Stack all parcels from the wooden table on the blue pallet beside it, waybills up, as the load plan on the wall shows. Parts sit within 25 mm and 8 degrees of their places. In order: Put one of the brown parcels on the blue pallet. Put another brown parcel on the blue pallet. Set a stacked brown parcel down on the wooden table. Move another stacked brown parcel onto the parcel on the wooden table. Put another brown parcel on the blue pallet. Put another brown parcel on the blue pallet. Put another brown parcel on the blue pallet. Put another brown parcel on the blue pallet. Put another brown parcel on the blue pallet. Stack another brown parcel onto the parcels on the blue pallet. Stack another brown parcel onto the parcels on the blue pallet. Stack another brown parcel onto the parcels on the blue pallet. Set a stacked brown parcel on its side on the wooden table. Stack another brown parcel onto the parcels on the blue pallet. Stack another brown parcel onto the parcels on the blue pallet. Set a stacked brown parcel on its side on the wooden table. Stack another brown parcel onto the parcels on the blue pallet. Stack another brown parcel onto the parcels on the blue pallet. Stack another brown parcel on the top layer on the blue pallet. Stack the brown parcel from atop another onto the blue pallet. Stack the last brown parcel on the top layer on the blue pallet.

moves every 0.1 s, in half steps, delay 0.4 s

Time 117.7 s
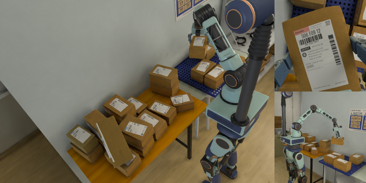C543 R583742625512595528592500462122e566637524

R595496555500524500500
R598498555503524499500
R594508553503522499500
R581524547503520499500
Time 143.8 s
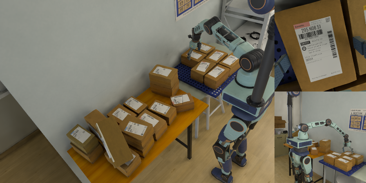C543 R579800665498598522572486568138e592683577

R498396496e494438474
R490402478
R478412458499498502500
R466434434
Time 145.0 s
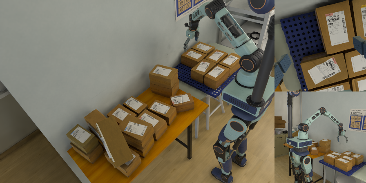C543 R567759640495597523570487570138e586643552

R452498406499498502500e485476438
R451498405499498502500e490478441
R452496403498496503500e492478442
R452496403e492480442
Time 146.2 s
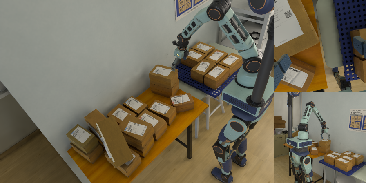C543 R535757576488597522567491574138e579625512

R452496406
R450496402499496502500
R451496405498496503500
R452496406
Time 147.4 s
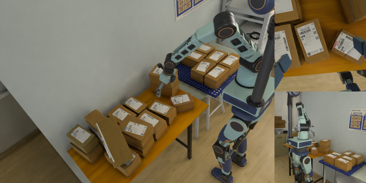C543 R502754512482596520562496578138e576628475

R451498405
R452496403498496503500
R452496406
R452496403498496503500e487542458
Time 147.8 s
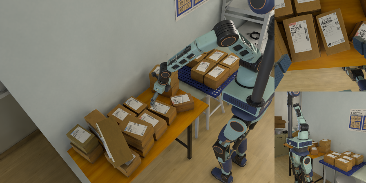C543 R491753491480596519561497579138e575634464

R452498403
R453498404500496504500
R456496415
R466496434
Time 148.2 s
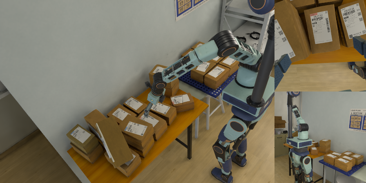C543 R479752468478596519559498581138e571644453

R476498454499498502500
R489500480
hold
hold
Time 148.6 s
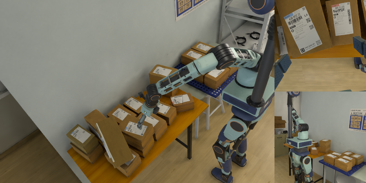C543 R471752450476595519558499582138e568652448

hold
hold
R483498509501500498500
R462494522504498498500
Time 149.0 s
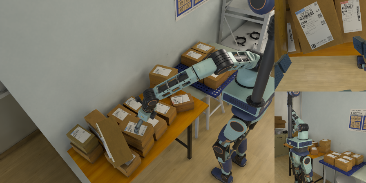C543 R467752444475595518557499582138e567656446

R438494536507498495500
R426500541510498494500
R439536534507498495500
R462570522504498498500
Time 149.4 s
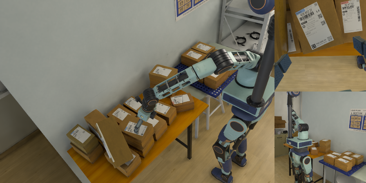C543 R466751444475595518557499582138e565657447

R483574509
R495562501502500501500
R498552499
R499546502
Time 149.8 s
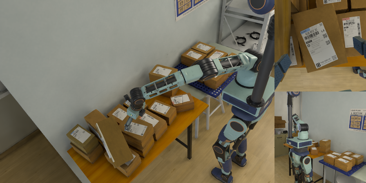C543 R453753452479595524555491583138e552673455

R503528506
R507514508499500502500
R506506506496500502500
R502506504494500503500
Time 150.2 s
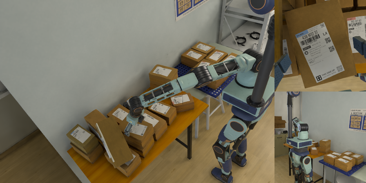C543 R450768454480595525555490583138e548684456

R501506503493500505500
R501506503493500505500
R502510501494500503500
R500514500495500504500
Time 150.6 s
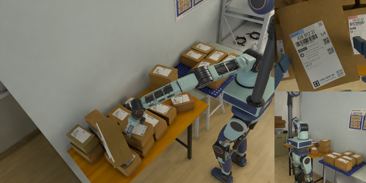C543 R451772455479595524555492583138e549682455

R502520501
R502526501
R502526501499500497500
R502520501499500497494
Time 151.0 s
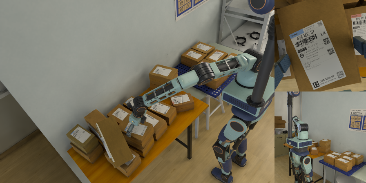C543 R451774455475595518555499583138e551677455

hold
hold
hold
hold
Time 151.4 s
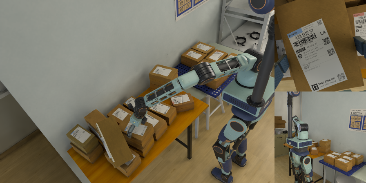C543 R451776455474595517555500583138e551678455

R500504500501500498494
hold
hold
R507492504
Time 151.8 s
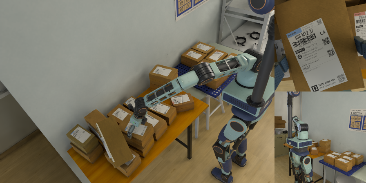C543 R451777455474595517555500583136e551678455

R515480511
R532476521e523452488
R546474529
R549458535498502499500
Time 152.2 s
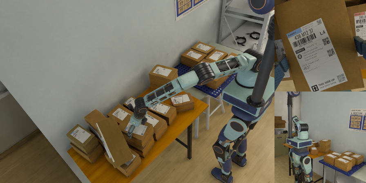C543 R451777455474595517555500583135e550678455

R546440540497504494500
R553442553496506491500
R563454566494506490500
R571458573493506489500
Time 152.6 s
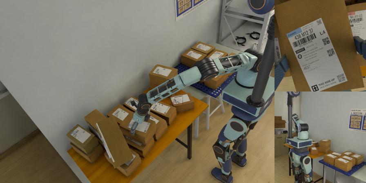C543 R458774459474595517555500584135e555668453

R571460573493506489500
R571462573493506489500
R572462571494506487500
R573462574494506487500e529454542
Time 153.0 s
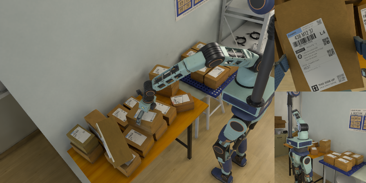C543 R470763471479597514558501582135e561651459

R571460573493508489500e532458541
R569458572493508489500e532460544
R569454572493506489500e532462544
R563444566493504489500
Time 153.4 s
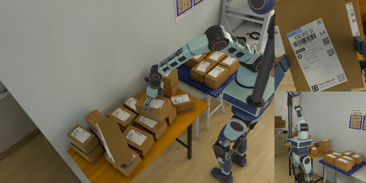C543 R486755486487599509561501579135e568637470

R556436562496504491500
R545438570500504496500
R535450580502502501500
R531470591505502503500
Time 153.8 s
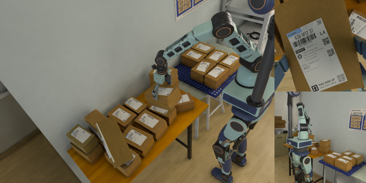C543 R502746502495600503565501576135e575628479

R533490600507504504500
R533500600504504505500
R532504601504502505500
R535506603507502504500
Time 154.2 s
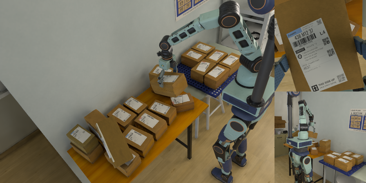C543 R512734517498600501566501575135e584621487

R535506601507502504500e497502526
R535504601506502506500e496504528
R536506602506502506500
R536506602508504507500
